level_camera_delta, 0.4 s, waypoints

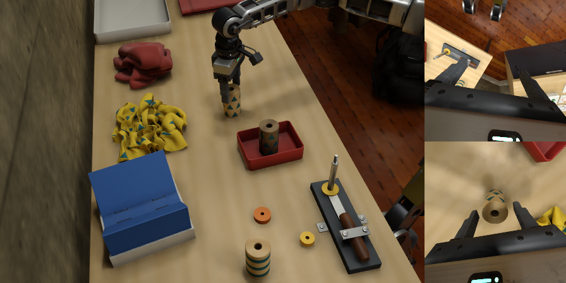R -4 759 958, 0 100 0, -39 0 -92, 72. L 450 493 457, 0 100 0, 47 0 -88, 110. Base. Camera 846, -5 71 71, 100 7 0

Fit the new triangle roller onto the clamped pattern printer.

R500519500500500500500 L500500500 B500500500
